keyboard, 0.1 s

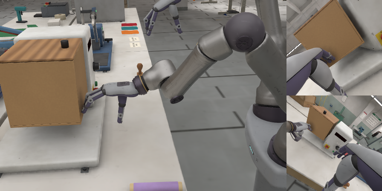R 74 283 1207, 0 100 0, -100 0 -6, 106, tips 16 -12 136, 28 115 137, 6 116 138, -18 116 134. L -151 483 904, -48 88 -4, 88 48 6, 106, tips 17 12 136, 28 -113 138, 6 -113 138, -18 -116 134. Camera 1451, -1 42 91, 100 3 0

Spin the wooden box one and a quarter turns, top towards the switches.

L> index 0 -1 -1
